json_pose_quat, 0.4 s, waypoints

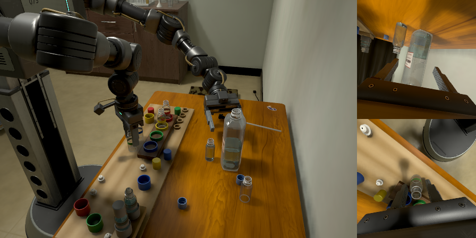R 424 -112 56, 0 0 -100, -79 62 1, 46. L 722 -20 102, 40 -86 -32, 91 42 0, 90. Base. Camera 794 -728 590, -26 79 -55, 95 31 -2
{"right": {"position": [0.424, -0.112, 0.056], "rotation": [0.001, 0.437, -0.899, -0.003], "gripper": 0.046}, "left": {"position": [0.722, -0.020, 0.102], "rotation": [0.491, 0.437, 0.684, -0.316], "gripper": 0.090}, "base": [0.000, 0.000, 0.000]}

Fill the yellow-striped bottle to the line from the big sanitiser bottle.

{"right": {"position": [0.424, -0.112, 0.063]}, "left": {"position": [0.745, -0.072, 0.103], "rotation": [0.493, 0.434, 0.686, -0.314]}}
